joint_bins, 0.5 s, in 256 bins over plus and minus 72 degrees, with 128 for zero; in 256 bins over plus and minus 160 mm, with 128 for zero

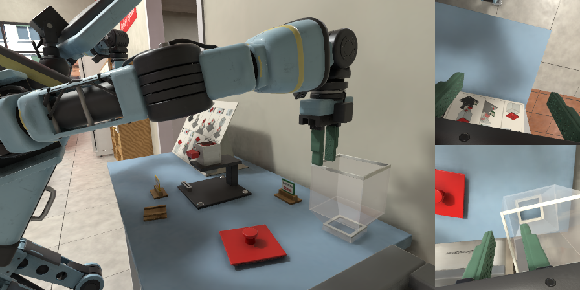R joints 136 46 -98 51 -84 98 -93, 624 -481 180, 0 0 -100, 99 13 0, 34. L joints 22 127 44 124 -42 92 -128, 333 275 315, 0 0 -100, 0 100 0, 110. Torso joints 348. Base. Camera 207 -829 338, 43 87 -24, 89 -45 -4

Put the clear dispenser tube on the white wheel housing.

123 131 126 132 129 121 129 78 128 128 128 128 128 128 128 255 127 128 128 128
